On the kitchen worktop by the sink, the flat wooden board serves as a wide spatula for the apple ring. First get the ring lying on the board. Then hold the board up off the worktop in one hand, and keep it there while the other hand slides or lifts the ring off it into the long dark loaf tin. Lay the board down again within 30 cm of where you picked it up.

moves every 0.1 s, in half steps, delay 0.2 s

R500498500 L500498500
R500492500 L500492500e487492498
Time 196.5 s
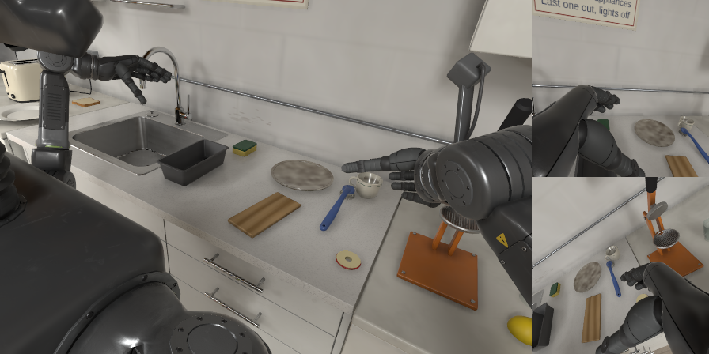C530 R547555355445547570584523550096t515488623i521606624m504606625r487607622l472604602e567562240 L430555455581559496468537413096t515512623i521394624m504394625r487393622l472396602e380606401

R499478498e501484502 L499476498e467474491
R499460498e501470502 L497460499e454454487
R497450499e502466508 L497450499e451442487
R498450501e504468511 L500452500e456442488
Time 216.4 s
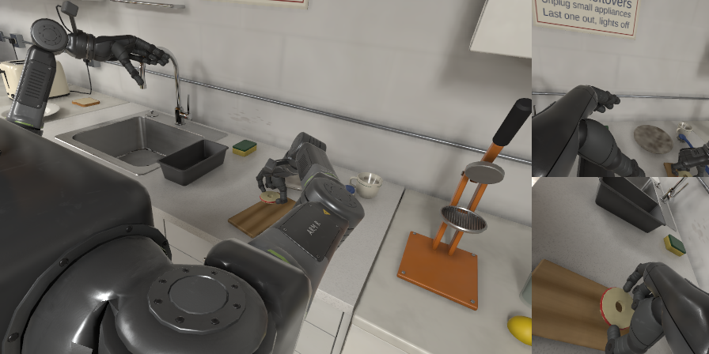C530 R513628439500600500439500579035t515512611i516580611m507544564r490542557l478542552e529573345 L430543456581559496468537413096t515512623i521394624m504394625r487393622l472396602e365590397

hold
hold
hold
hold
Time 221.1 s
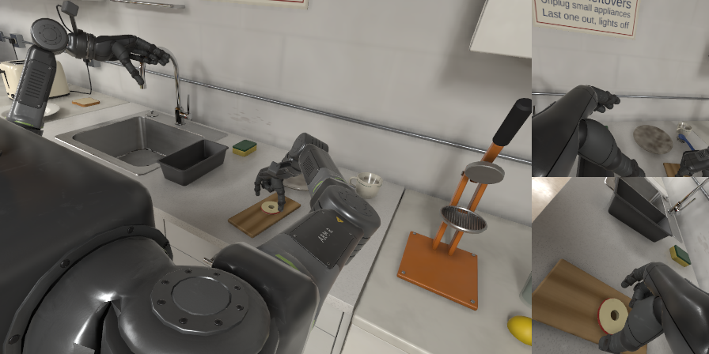C530 R511625434499600502430498571055t515499624i515595625m507543574r490540565l479539559e534574341 L430543455581559496468537413096t515512623i521394624m504394625r487393622l472396602e365590397

R499498494
hold
hold
hold
Rt500499500i500502499
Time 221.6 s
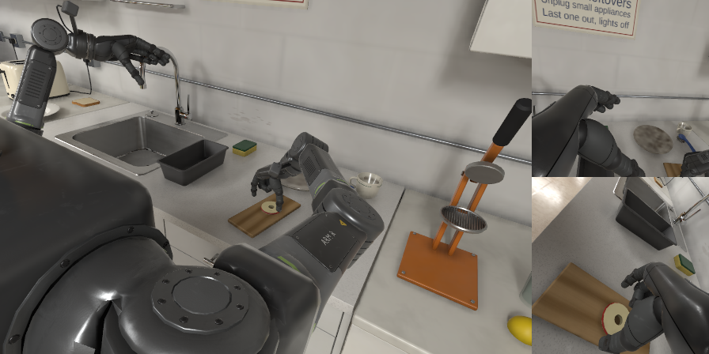C530 R509625432498600502426498567055t515499624i515595626m507544574r490540566l479539559e535574340 L430543456581559496468537413096t515512623i521394624m504394625r487393622l472396602e365590397

Rt500491498i502512496m499504512r500500505l500500501
Rt498481495i504523490m497524533r498509529l500499515
Rt501473489i505530485m497565538r496544547l497519540
Rt501474485i504521488m498579522r495579536l492561540
Rm500560503r497577511l490582512
Rt498492492i502506495r501547494l491565489
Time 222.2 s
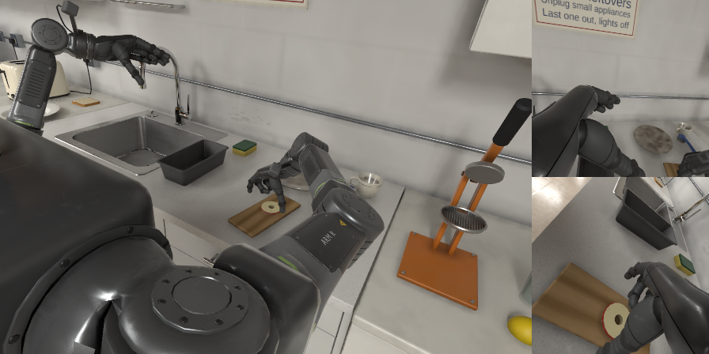C530 R509625432498600502426498567095t514481620i518616617m504566608r488548596l479538577e535574340 L430543456581559496468537413096t515512623i521394624m504394625r487393622l472396602e365590397

Rt499497496m501511495r502520492l499529483
Rt500499498r502509495l501508492
R502500496t501506505i500492507m500496505r501498504l504492507
R502504496t500512509i500487510m500488509r501489509l502490509
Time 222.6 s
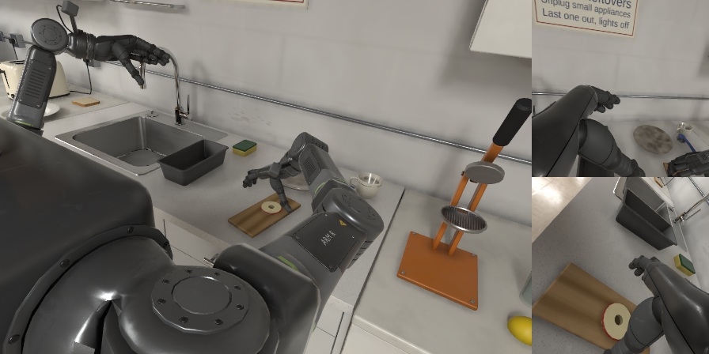C530 R509625433498600502426498567096t514464607i521629608m504626611r486625608l468620590e535574340 L430543456581559496468537413096t515512623i521394624m504394625r487393622l472396602e365590397

R501510497t500511509i500487510m500487510l501495505
R501512497t500510507i500488508m500488508r500488508l500497502
R501512497i500495504m500495504r500495503
R501512497t500504503i500495503m500495503r500495503
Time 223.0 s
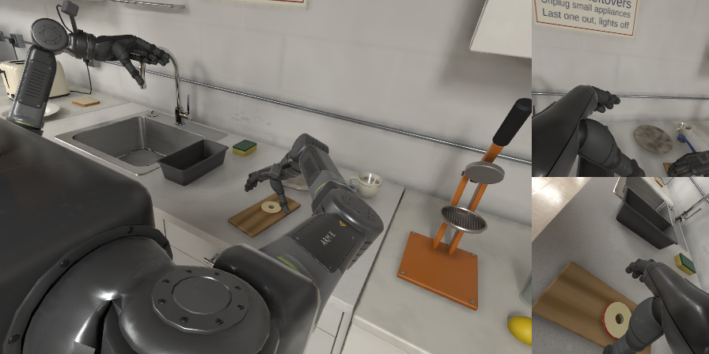C530 R509626432498600502426498567096t515473614i521619616m504619617r488619614l472611598e535575340 L430543456581559496468537413096t515512623i521394624m504394625r487393622l472396602e365590397

R500512496t500504502m500498501r500498501
R501512497t500501500i500497501
R502510496t500500499i500496502m500498501
R501510497t500498499i499500500m500499500
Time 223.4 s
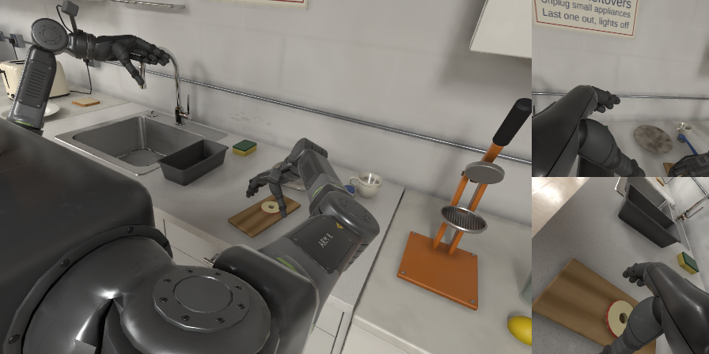C530 R509629432498600502426498567096t515480619i521612621m504612622r488613618l473607600e534576340 L430543456581559496468537413096t515512623i521394624m504394625r487393622l472396602e365590397

R501508497t500502501i499500500
Ri500502499m500501499l499501499
Rm500501500
hold
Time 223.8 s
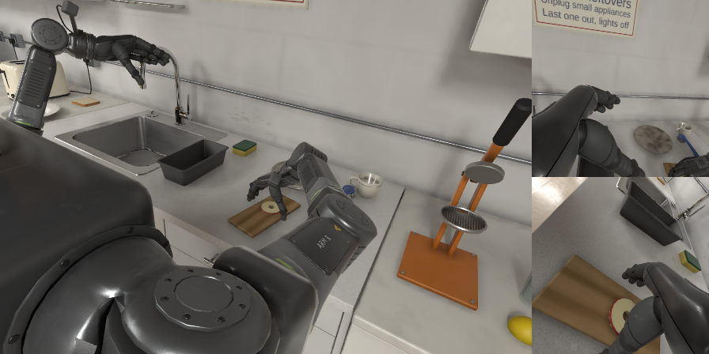C530 R510631433498600502426498567096t515480619i521610622m504611622r488612618l473607601e533577341 L430543456581559496468537413096t515512623i521394624m504394625r487393622l472396602e365590397

Rl500502499
R500498496
R500506496
R500514496l499503498
R501518497l499503498
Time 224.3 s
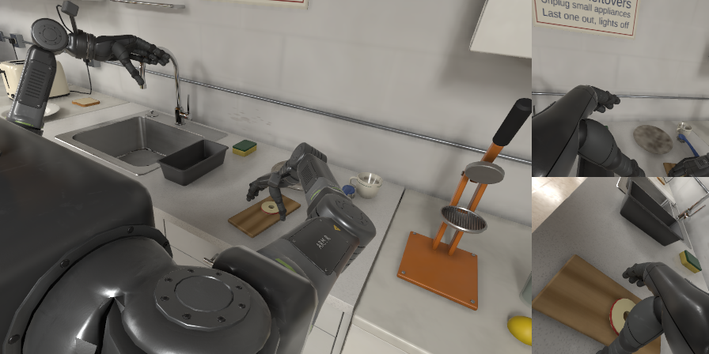C530 R509632433498600502426498567096t515483620i521611621m504612622r488612618l473606601e533577341 L430543456581559496468537413096t515512623i521394624m504394625r487393622l472396602e365590397

R501516497
R501510497
hold
hold
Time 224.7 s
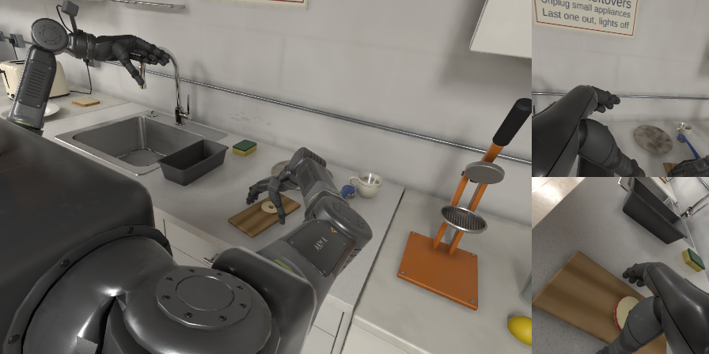C530 R509635432498600502426498567096t515483620i521611621m504612622r488612618l472609599e532579341 L430543456581559496468537413096t515512623i521394624m504394625r487393622l472396602e365590397

Rt500502501i500497502m500497502r500498501l500494504
Rt500507504i500492504m500491503r500492503l500492505
Rt500510504i500487504m500488502r500489503
Rt500510503i500493502m500490501r500490502
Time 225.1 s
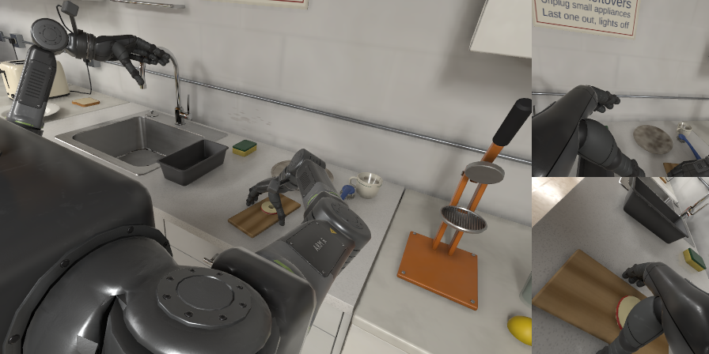C530 R509636432498600502426498567096t515484620i521610622m504610623r488611619l472607601e531579341 L430543456581559496468537413096t515512623i521394624m504394625r487393622l472396602e365590397

Rt500501500i500501500m500502500r500497501l500499501
Rt500505501i500501500m500504500r500499500
Rt500511502i500496501m500501500
Rt500512503i500494502r500497501
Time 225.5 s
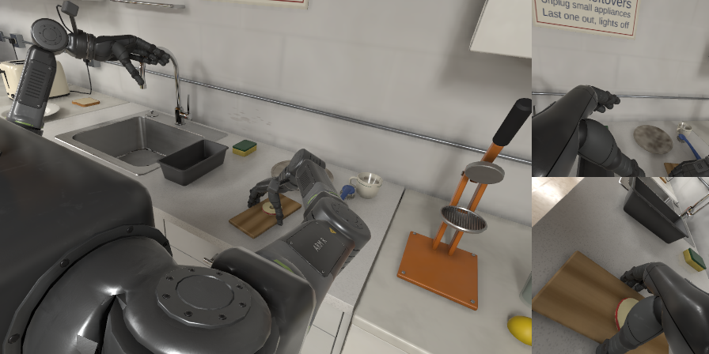C530 R509636432498600502426498567096t515489623i521605624m504604625r488603621l472602604e531579341 L430543456581559496468537413096t515512623i521394624m504394625r487393622l472396602e365590397

Rt500517504i500490503m500491501r500496501l500499501
R500498491500498500500t500517503i500487502l501495503
R502498483500496500500r500497501
R504500466500492500500i500489502
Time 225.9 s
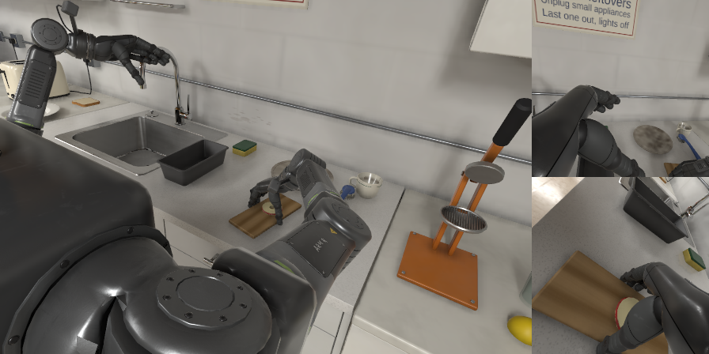C530 R509635432498600502426498567096t515491624i521603625m504603625r488603621l472601604e531579341 L430543455581559496468537413096t515512623i521394624m504394625r487393622l472396602e365590397

R505498453501488502500
R507498440499486503500i500491502l499501500
R507498436498484501500e545510458
R506498437500484500500e543506459
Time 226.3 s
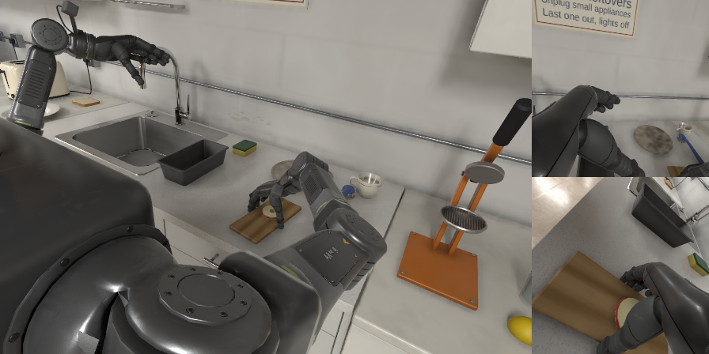C530 R510636426498600502422498562096t515491624i521602625m504602625r488603622l473594607e537581337 L430543456581559496468537413096t515512623i521394624m504394625r487393622l472396602e365590397

R506498437500484500500
R507498439499484503500
R508498438498484501500
R508498438500484500500
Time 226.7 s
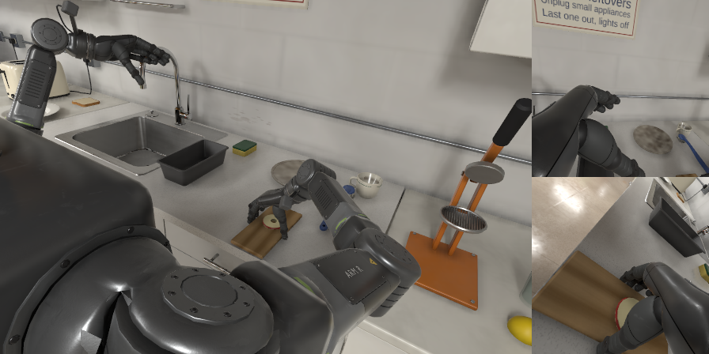C530 R511636414498600502416498553096t515491624i521602625m504602625r488603622l472596607e546583328 L430543456581559496468537413096t515512623i521394624m504394625r487393622l472396602e365590397

R507498436500484500500
R507496436498484501500
R507496439498484501500
R507496443498486501500
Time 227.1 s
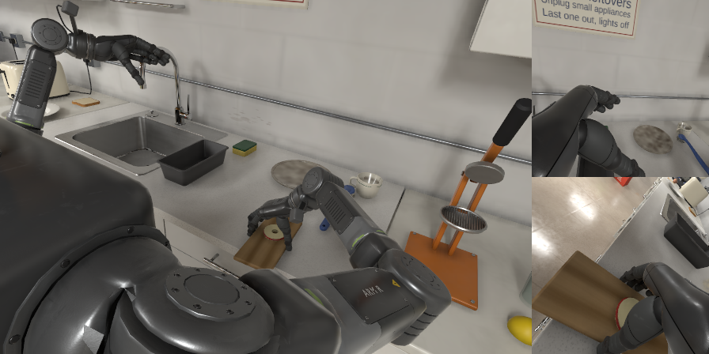C530 R512636402498600502410498544096t515492624i521602625m504602625r488603622l472596607e552585319 L430543456581559496468537413096t515512623i521394624m504394625r487393622l472396602e365590397

R505498449501488502500
R504498459500490500500
R503496473500494500500t500513503i499492502m500496500r500498500
Rt500504501i500497501m500499500r500499500
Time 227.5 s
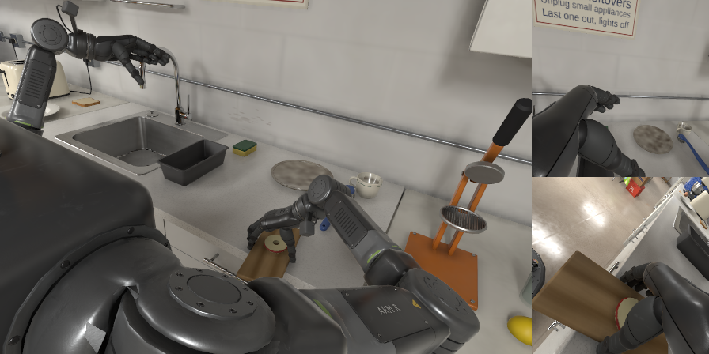C530 R513636391498600501406497535096t515491624i521602625m504602625r488603622l472596607e557586311 L430543456581559496468537413096t515512623i521394624m504394625r487393622l472396602e365590397

R501496495t500499500i500501500m500501500r500501500
Ri500502500m500502500r500502500l500501499
Rt500499500i500502500m500502500r500503500l500502499
Rt500499500i500502500m500503500r500503500l500503499
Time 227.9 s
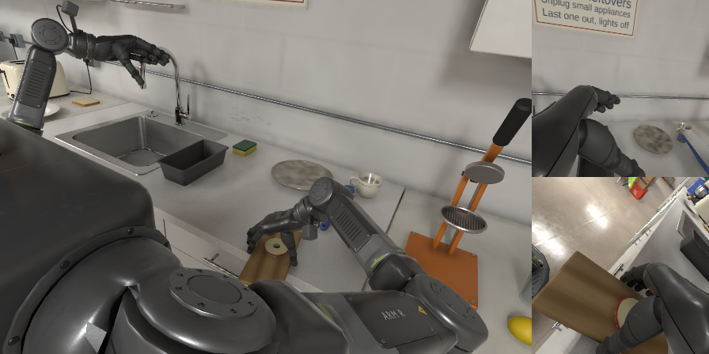C530 R514635389498600501406498533096t515489623i521603625m504603625r488603622l472596607e558586309 L430543456581559496468537413096t515512623i521394624m504394625r487393622l472396602e365590397

Rt500495498i500505498m500505498r500506498l500506497
Rt500493497i500507497m500507497r500507497l500510494
Rt500494497i500505497m500505498r500505498l500510494
Rt500497498r500502499
